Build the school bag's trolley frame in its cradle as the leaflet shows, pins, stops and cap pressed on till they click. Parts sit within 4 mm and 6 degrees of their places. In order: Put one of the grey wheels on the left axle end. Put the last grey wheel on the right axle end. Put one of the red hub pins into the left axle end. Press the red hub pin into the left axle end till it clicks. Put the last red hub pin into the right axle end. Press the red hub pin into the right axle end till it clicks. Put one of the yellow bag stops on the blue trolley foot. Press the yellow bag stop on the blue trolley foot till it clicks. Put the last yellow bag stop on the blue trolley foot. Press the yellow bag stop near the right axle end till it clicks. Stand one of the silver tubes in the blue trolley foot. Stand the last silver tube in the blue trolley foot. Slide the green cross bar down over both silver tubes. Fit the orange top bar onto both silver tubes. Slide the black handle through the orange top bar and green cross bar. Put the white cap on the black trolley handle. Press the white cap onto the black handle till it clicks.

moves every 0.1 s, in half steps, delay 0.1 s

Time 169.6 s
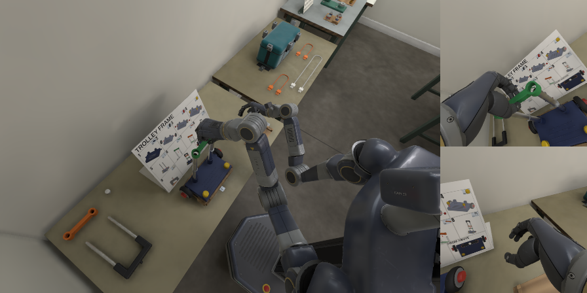C559 R552717416439576478466500594034t515522625i524571625m506572625r490540566l478539560e614722342 L505670353482598498583514447011t515468624i524442625m506442625r490458556l478458551e567684304

L498506498499504496500
L498510498
L499518496
L501534496498500500500
L502550498
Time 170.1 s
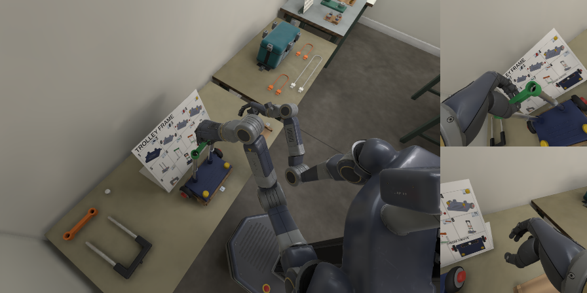C559 R552717416439576478466500594034t515522625i524571625m506572625r490540566l478539560e614722342 L504673353484599498583512445011t515468624i524442625m506442625r490458556l478458551e567686303

L500560498
L501564496
L501562496
L500562498
L500562498
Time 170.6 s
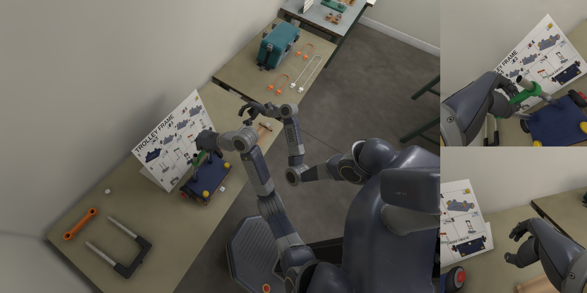C559 R552717416439576478466500594034t515522625i524571625m506572625r490540566l478539560e614722342 L505690353484599497583512445011t515468624i524442625m506442625r490458556l478458551e569696297

L500560498
L500546498e512522480
L503528496
L503512496
hold
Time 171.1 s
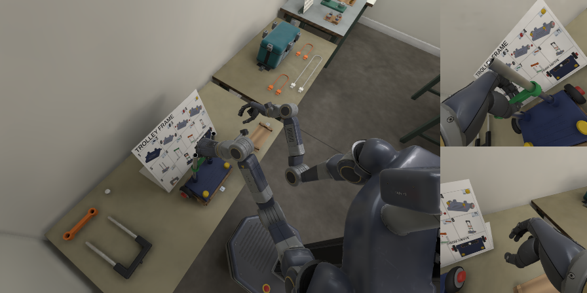C559 R552717416439576478466500594034t515522625i524571625m506572625r490540566l478539560e614722342 L505704353484599497583512445011t515468624i524442625m506442625r490458556l478458551e571704290

hold
hold
hold
L499500496
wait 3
Lt500492498i499504499m500504499
Lt500501500i500501500m500501500
Lt500501500i500498500m500498500
Lt500503500i500497500m500497500
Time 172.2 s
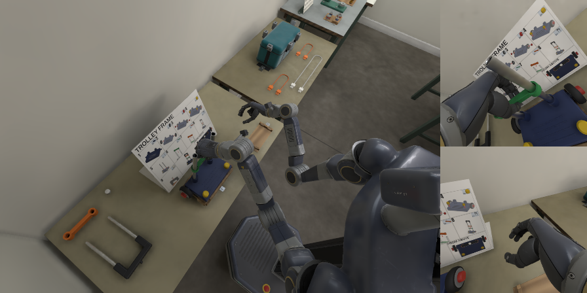C559 R552717416439576478466500594034t515522625i524571625m506572625r490540566l478539560e614722342 L504704353484599497583512445013t514470625i524442626m506441626r490458556l478458551e571704290

Lt500503500i500496500m500496500
Lt500506500i500493500m500493500r500501502l500501501
Lt501503500i500494500r500503503l501503503
Lr500501506l501502506
Lr500501504l500501504
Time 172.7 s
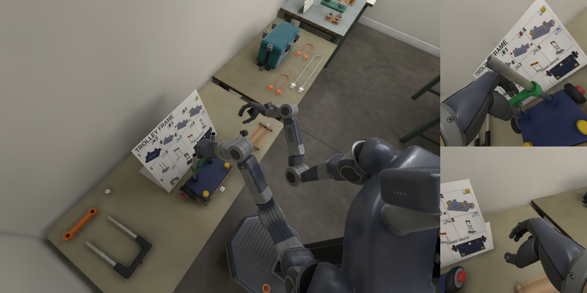C559 R552717416439576478466500594034t515522625i524571625m506572625r490540566l478539560e614722342 L504704353484599497583512445026t515475624i524434626m506434626r490460558l478460553e571704290

Lt500499500r500500503l500500502
L503484496r500500502l500500502
L507462497r500500502
L506458499r500500502
L504476499r500500502l500500502
